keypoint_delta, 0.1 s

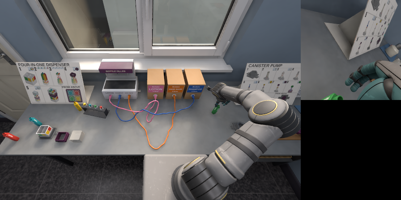R 454 669 483, 0 100 0, 95 0 30, 44, tips 13 11 104, 20 68 105, 6 67 105. Base. Head 0 52. Camera 772, 0 79 62, 100 0 0

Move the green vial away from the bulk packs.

R500523501496501498505500501t500500500i500500500m500500500 B500500500
